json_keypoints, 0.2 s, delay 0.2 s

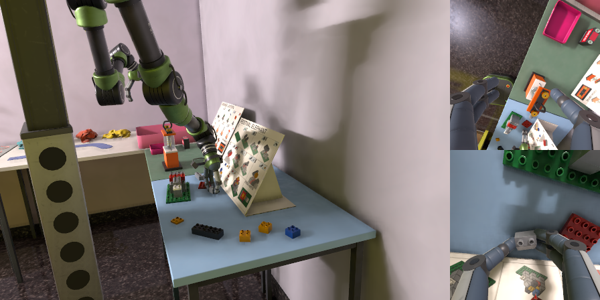R 417 20 19, 0 0 -100, 4 100 0, 25, tips 0 -20 145, 12 22 147, -12 23 147. L 324 613 363, 0 0 -100, 100 8 0, 84, tips 0 51 146, 12 -50 147, -12 -50 147. Base. Camera -111 -1032 492, 47 84 -26, 86 -50 -6
{"right": {"points": [417.1, 20.3, 138.8, 416.4, -2.4, 18.8, 418.2, 42.9, 18.7], "thumb": [0.0, -20.1, 144.6], "index": [11.5, 22.1, 146.7], "middle": [-11.5, 22.6, 146.6]}, "left": {"points": [324.3, 613.1, 483.3, 376.2, 617.2, 363.4, 272.7, 609.2, 363.2], "thumb": [0.0, 50.8, 145.6], "index": [11.5, -50.1, 146.8], "middle": [-11.5, -50.0, 146.8]}, "base": [0.0, 0.0, 0.000]}

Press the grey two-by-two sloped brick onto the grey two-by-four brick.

{"right": {"points": [412.2, 18.0, 173.6, 414.7, 6.4, 53.3, 417.2, 36.6, 54.2], "thumb": [0.0, 4.1, 133.6], "index": [11.5, 0.0, 138.7], "middle": [-11.5, 2.6, 139.7]}, "left": {"points": [324.2, 613.0, 483.3, 376.4, 617.1, 363.4, 272.3, 609.1, 363.3], "thumb": [0.0, 50.8, 145.3], "index": [11.5, -49.8, 146.7], "middle": [-11.5, -49.8, 146.7]}}
